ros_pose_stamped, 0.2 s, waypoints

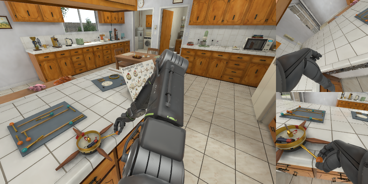R 293 -522 31, 17 50 -85, 79 -59 -19, 15, tips 13 24 104, 20 51 105, 5 52 105, -8 33 50, -17 32 46. L 472 199 343, 0 0 -100, -100 0 0, 81, tips 13 10 103, 18 -89 104, 3 -90 105, -11 -90 102, -24 -88 86. Base. Head -77 30. Camera 72 -90 572, 19 -84 -50, -98 -22 0
right_pose: {position: {x: 0.2926, y: -0.5220, z: 0.0312}, orientation: {x: -0.870, y: -0.408, z: -0.193, w: 0.199}}
right_gripper: {position: 0.0149}
right_thumb: {thumb_x: 0.0131, thumb_y: 0.0240, thumb_z: 0.1043}
right_index: {index_x: 0.0203, index_y: 0.0511, index_z: 0.1052}
right_middle: {middle_x: 0.0049, middle_y: 0.0519, middle_z: 0.1053}
right_ring: {ring_x: -0.0080, ring_y: 0.0335, ring_z: 0.0496}
right_little: {little_x: -0.0171, little_y: 0.0319, little_z: 0.0455}
left_pose: {position: {x: 0.4715, y: 0.1993, z: 0.3431}, orientation: {x: 0.708, y: -0.707, z: -0.001, w: 0.001}}
left_gripper: {position: 0.0806}
left_thumb: {thumb_x: 0.0127, thumb_y: 0.0104, thumb_z: 0.1033}
left_index: {index_x: 0.0177, index_y: -0.0890, index_z: 0.1043}
left_middle: {middle_x: 0.0033, middle_y: -0.0895, middle_z: 0.1052}
left_ring: {ring_x: -0.0105, ring_y: -0.0901, ring_z: 0.1021}
left_little: {little_x: -0.0236, little_y: -0.0879, little_z: 0.0857}
base: {forward: 0.0000, left: 0.0000, turn_left: 0.000}
head: {pan: -1.347, tilt: 0.522}

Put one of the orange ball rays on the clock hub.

right_pose: {position: {x: 0.2950, y: -0.5201, z: 0.0312}, orientation: {x: -0.870, y: -0.408, z: -0.193, w: 0.199}}
right_gripper: {position: 0.0003}
right_thumb: {thumb_x: 0.0141, thumb_y: 0.0368, thumb_z: 0.1005}
right_index: {index_x: 0.0191, index_y: 0.0448, index_z: 0.1032}
right_middle: {middle_x: 0.0053, middle_y: 0.0454, middle_z: 0.1030}
right_ring: {ring_x: -0.0082, ring_y: 0.0337, ring_z: 0.0498}
right_little: {little_x: -0.0166, little_y: 0.0318, little_z: 0.0455}
left_pose: {position: {x: 0.4713, y: 0.1992, z: 0.3432}, orientation: {x: 0.708, y: -0.707, z: 0.000, w: 0.001}}
head: {pan: -1.346, tilt: 0.522}
